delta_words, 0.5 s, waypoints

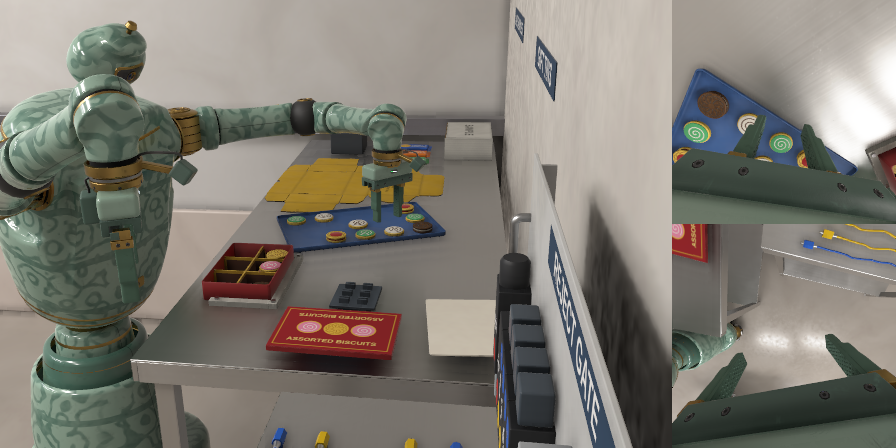R -277 382 862, 0 100 1, 26 1 -96, 110. L 102 573 1585, 0 100 -2, -82 -1 -57, 50. Base. Camera 651, -1 35 94, 100 3 0

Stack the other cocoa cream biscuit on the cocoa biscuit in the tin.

R right 0 L right 92 down 25 away 81 tipaway 0 B500500500
